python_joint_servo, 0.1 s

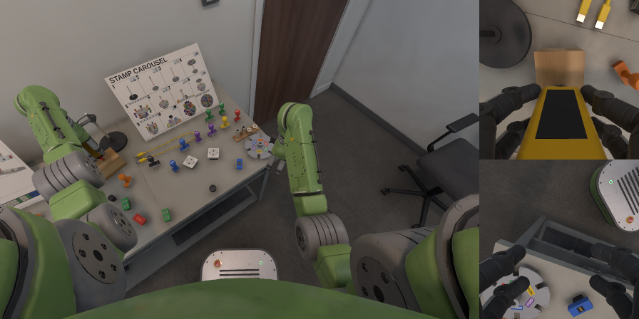R joints -6 -20 65 66 124 142 -18, 466 -159 125, 0 0 -100, -84 54 0, 64, tips 18 -40 147, 18 40 146, -18 40 146, -18 -40 146. L joints 39 33 39 24 39 -118 47, 522 560 137, -1 0 -100, -69 -72 0, 37, tips 18 28 146, 18 -26 147, -18 -25 146, -18 36 146. Torso joints 752. Base. Camera 100 1 801, 49 -1 -87, -2 -100 0
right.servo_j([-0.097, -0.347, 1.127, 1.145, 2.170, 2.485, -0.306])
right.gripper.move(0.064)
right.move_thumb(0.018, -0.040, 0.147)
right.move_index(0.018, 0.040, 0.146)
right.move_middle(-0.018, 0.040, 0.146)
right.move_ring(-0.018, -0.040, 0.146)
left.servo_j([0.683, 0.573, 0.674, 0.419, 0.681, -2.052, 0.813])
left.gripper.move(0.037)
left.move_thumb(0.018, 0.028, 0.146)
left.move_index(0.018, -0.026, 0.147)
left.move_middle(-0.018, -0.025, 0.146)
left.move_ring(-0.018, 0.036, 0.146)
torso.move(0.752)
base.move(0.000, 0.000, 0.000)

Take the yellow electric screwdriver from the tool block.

right.servo_j([-0.095, -0.351, 1.128, 1.148, 2.171, 2.485, -0.308])
left.servo_j([0.682, 0.559, 0.765, 0.399, 0.731, -2.140, 0.860])
left.gripper.move(0.019)
left.move_thumb(0.018, -0.013, 0.125)
left.move_index(0.018, 0.025, 0.114)
left.move_middle(-0.018, 0.024, 0.115)
left.move_ring(-0.018, -0.012, 0.125)
